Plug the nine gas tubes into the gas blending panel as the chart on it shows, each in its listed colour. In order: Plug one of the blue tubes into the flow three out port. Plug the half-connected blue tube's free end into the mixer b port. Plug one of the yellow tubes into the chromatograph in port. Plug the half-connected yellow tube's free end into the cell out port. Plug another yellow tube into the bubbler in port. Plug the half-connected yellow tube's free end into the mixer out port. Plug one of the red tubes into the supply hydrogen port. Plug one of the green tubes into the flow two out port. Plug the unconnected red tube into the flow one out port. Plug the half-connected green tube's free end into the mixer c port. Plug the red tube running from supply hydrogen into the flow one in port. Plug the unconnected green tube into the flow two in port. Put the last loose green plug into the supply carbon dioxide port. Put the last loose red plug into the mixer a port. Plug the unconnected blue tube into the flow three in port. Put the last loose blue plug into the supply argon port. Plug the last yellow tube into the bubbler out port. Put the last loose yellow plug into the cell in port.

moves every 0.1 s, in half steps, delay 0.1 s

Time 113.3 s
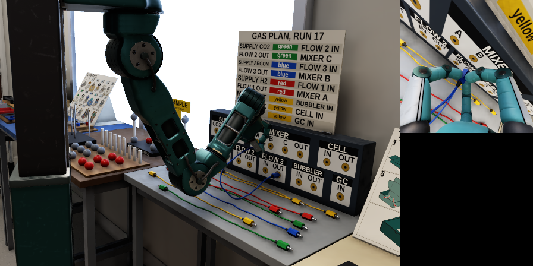C513 R552575554554567552577487437010t500483636i506504632m487508636e493579488

Rm507495495
R500500500t500505497i501500501m505496496
Rm505495496
Rm505495496
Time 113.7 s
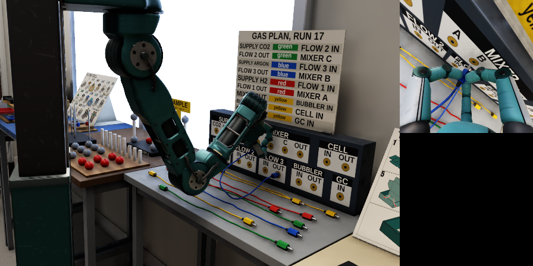C513 R553576555554566552577486437010t500483636i506504632m487508636e493579488

Rm505495496
R503498503m505495496
R510498505500504500500m505495496
R512498508499506501500m505495496
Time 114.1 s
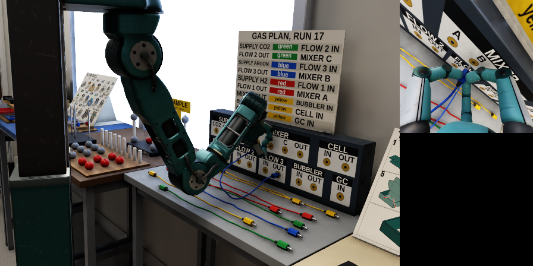C513 R554576556554566552576486437011t500483636i507504633m487508636e493578489

R509498508m505495496
R508500506m505495496
R508500506m505495496
R507498505506500495500m505495496
